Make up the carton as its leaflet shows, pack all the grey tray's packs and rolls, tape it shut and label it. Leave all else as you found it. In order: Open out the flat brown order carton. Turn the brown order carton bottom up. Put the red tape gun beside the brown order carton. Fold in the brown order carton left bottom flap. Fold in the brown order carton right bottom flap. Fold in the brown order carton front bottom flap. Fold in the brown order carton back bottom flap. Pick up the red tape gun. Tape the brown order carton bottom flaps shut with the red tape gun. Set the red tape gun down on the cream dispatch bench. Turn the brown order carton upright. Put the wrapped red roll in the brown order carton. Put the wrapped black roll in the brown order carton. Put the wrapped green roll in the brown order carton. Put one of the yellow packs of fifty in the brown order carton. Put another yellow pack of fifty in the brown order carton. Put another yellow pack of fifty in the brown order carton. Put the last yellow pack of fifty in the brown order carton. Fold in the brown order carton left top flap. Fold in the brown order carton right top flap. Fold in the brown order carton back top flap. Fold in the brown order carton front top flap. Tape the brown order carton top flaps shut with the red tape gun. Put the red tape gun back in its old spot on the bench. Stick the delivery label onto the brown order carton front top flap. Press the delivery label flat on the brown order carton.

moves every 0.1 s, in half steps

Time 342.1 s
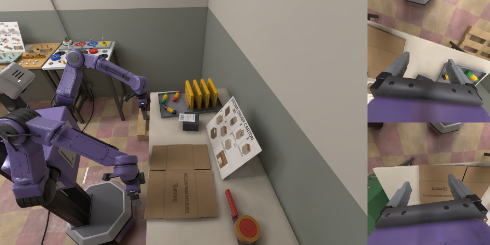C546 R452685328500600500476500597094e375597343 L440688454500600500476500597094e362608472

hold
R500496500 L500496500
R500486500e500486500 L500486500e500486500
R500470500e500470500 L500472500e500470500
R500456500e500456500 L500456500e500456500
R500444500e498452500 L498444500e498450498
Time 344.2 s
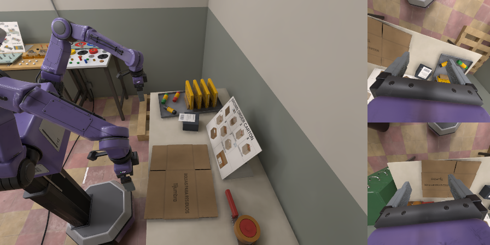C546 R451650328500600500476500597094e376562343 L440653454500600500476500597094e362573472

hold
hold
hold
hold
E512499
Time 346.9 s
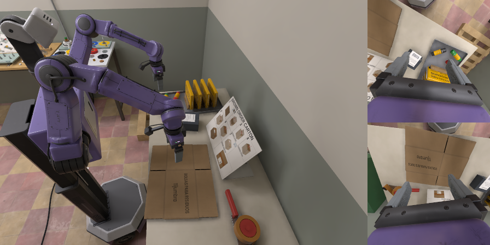C546 R490650356500600500463500593094e412562360 L461653479499600500463500593094e381573487

hold
hold
L505504504
hold
hold
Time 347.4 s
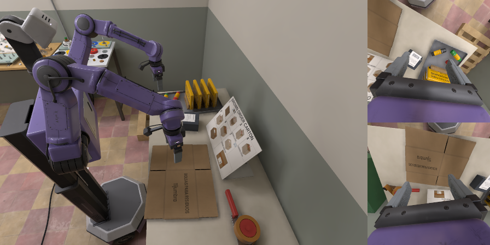C546 R490650356500600500463500593094e412562360 L461653479500600500463500593094e381573486

hold
hold
hold
R501544470495478513500e545498469 L517534479498526499500
R500588440490456526500e588506453 L532564457499554497500
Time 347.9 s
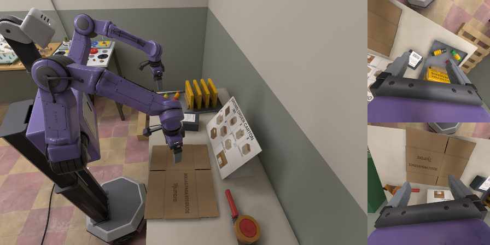C546 R489651355498600499460500592094e414562359 L461654478500600500466500594094e382573487

R505618418489440532500e616520452 L545588441499572497500
R513624415492436531500e618536463 L553588437499576497500
R515624415496436526500e611544465 L551588438497576497500
R511622420499436519500 L547588441496576494500
R511620420502436512500 L545588443496574494500
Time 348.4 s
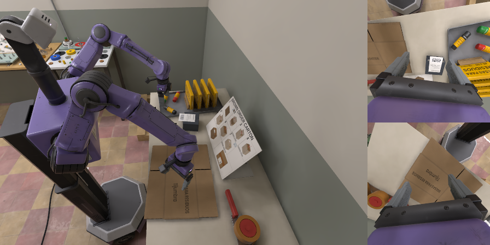C546 R492679336479597488422491562094e440570348 L472674464501600498525502597094e398586489

R513620419506436507500 L545586441498574495500
R519622419510436497500 L548586440498574495500
R523624421514438486500 L551588438498576495500
R524624424518438477500 L550588440498576495500e560590479
R523616432520442471500 L547588441498574495500
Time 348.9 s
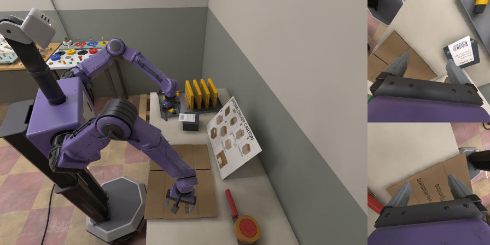C546 R496708318489599488402491516094e457583332 L483695450501600494576502565094e413603484

R514578454515460478500 L547588443498574495500
R507536477 L547588441498574495500
L547588443498576495500
L544584449498570495500
L529556464497548497500
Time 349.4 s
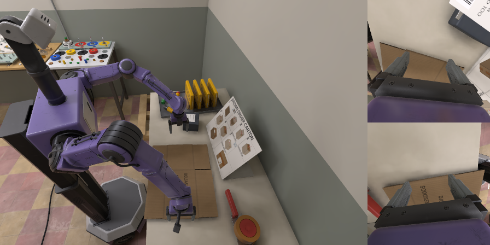C546 R498718312500600493400500498094e459588321 L494715437500600492599501512094e424626473

L514526482499522497500
hold
hold
hold
hold
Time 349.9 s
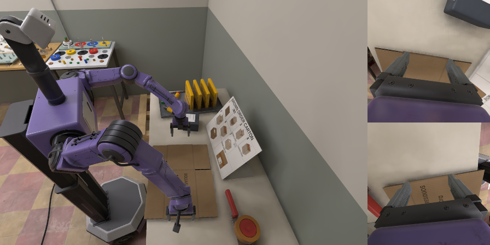C546 R498718312500600493400500498094e460588321 L496718435500600491600500502094e425629470

hold
R500538494 L497538492
R499574487498498499500 L493572486
R499586487 L492588488
R502568494 L498572495e501552481
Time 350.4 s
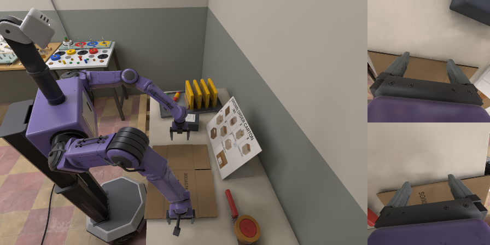C546 R498728310500600492400500497094e464596321 L495728433500600491600500502094e426636467

R501544498501500498500 L500550500e496540488
R499526502 L498530499501498498500
R497512501 L499516502
R498508499
R500504500
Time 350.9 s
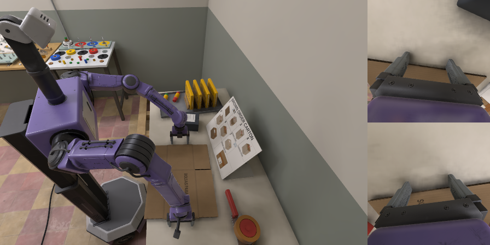C546 R498734310501600493400500497094e467602320 L495736433500600491600500503094e426642465

L500502500
hold
hold
R500500504 L501500496
R501502509 L504500491
R501502513 L503498486
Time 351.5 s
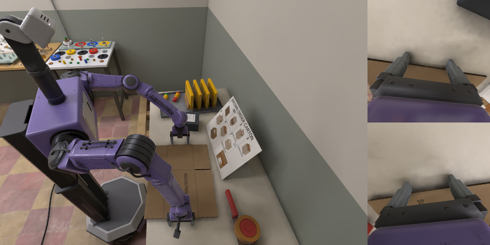C546 R498735311501600493400500497094e467602321 L495736432500600492600500503094e426642464

R500500515 L502498484
R500494517 L500492483
R499486519 L499486480
R500478522 L499478476
R500472526 L497470469
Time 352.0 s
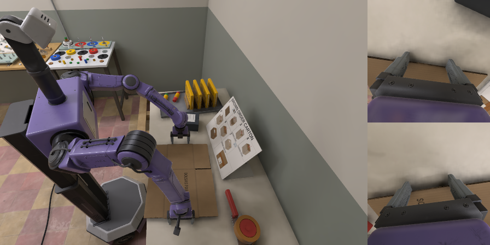C546 R498733312501600491400500498094e467600324 L495734432500600494600500502094e426640463

R500466528 L497464464
R500464528 L498464462
R500474526 L497474464
L497488464489500500500
hold
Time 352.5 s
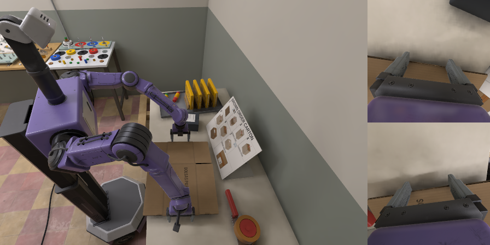C546 R498727313501599490400500498094e465595325 L496728431500600496600500502094e427635464

hold
R503480525515500500500 L497486471485500500500
R501458529523500501500 L498468473481500499500
R502440533530500501500 L497450475478500500500
R499434534528500500500 L497440475481500499500
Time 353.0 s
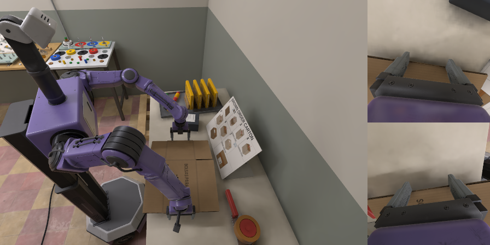C546 R498721315500600499400500498094e460591317 L496723430500600490600500503094e426632467

R501430541526498500500 L497436475483500500500e491476533
R504428549523498501500e468476468 L497434475483500500500e490474530
R508428561e463460500 L496434473478498500500
R510428573506496500500e472456532 L495434470474496500500
R510428588498494499500e477456553 L494436465470494499500
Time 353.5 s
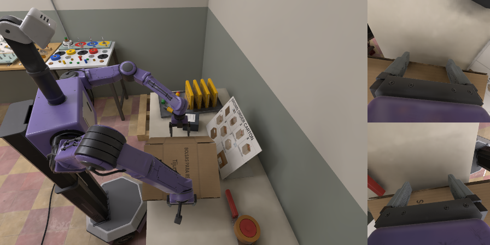C546 R499705326499599512400500496094e451581313 L495708426501597477600500505094e424626474

R511432601496494499500e481460563 L494438465468494498500
R509442611496492499500e485468569 L496446466470494499500
R508454613496492500500 L497452469473492498500
R506464614497492501500 L498462473475492498500
R502476613498490499500 L496472483477492497500
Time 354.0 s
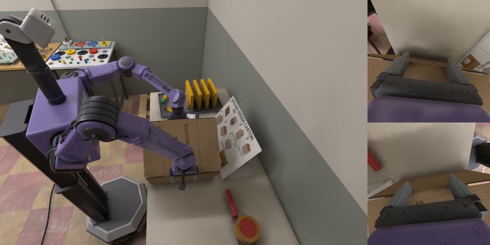C546 R501692350499600508401500490094e448574329 L494697419504590457599500511094e420624481

R502486602498490499500 L495482491480492496500
R502494585498490499500 L493492501484490498500
R504498553500492500500 L491512516490492498500
R507500525500492500500 L489534532496492499500
R508500507500492500500 L488560547502492501500
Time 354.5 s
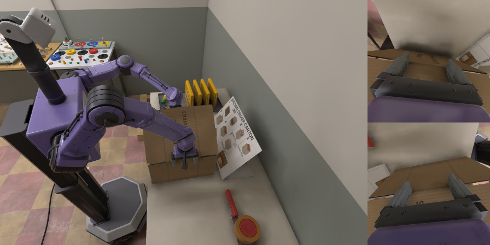C546 R502690366499600506401500483094e449575339 L492697421509585448598500517094e417626488

R509500504498492499500 L484578556504492501500
R507500503496494499500 L483590558506494502500
R508498501494494498500 L483596553508496501500
R507498494494496498500 L489594543512498503500
R506498485 L492592531516498504500e509540484
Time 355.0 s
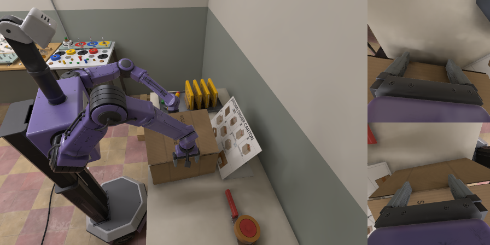C546 R504690367500600503402500478094e449576341 L489717433510588453598500522094e415633492

R505500476498500499500 L494582519518500503500
R506502470 L496570511522500504500
R506504470 L497552507528500505500
R506504468 L498540506534500507500
R506504468 L500526504536500508500
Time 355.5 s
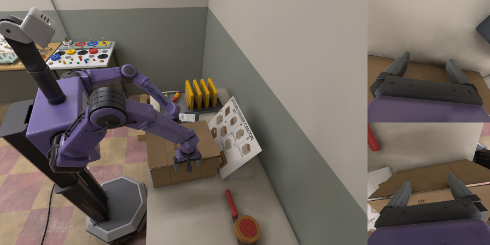C546 R505690361500600502402500478094e450576338 L488733436506595470598500522094e419637483

R507504466 L500514504536500508500
R509502463 L499500508524500505500
R511498457 L497486514
R512488449 L496456522
R512478444 L494432526
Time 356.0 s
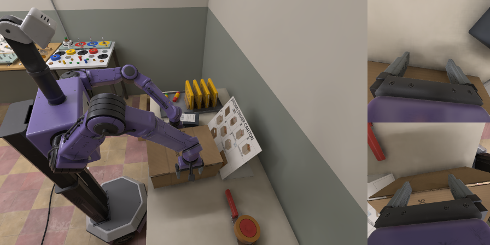C546 R508690351500600502402501478094e451576333 L488732439503599486598500522094e422632478

R506482457 L495440517
R503490477 L497470507500500500500
hold
hold
hold
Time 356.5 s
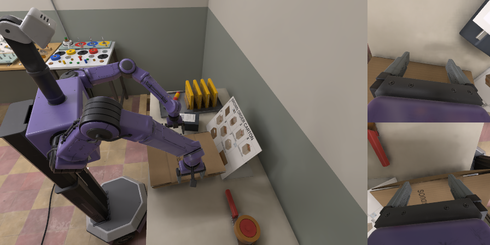C546 R508688345500600502402501478094e449575329 L487724441503599486598500522094e421626481

hold
hold
L498498499
L498498499
hold
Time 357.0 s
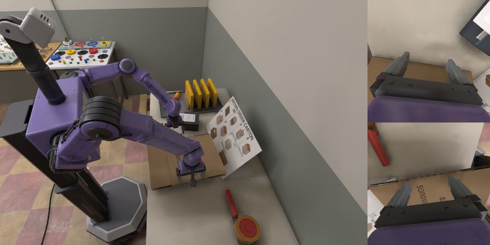C546 R508688346500600502402500478094e449575329 L487724441503599486598500522094e421626481

hold
R498498499
hold
hold
R499466502
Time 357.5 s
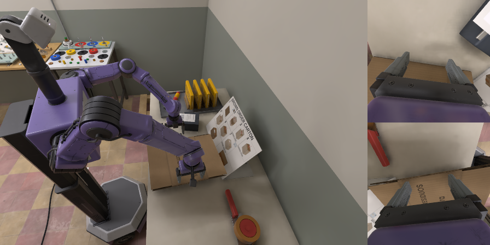C546 R508688345500600502403500478094e449575329 L487724441503599486598500522094e421626481

R499438502
R499440502
R498470499
hold
hold
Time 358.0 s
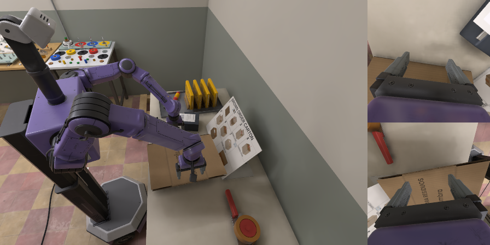C546 R508679346500600502403501478094e445572328 L487724441503599486598500522094e421626481

hold
hold
hold
B504500500
B516500500
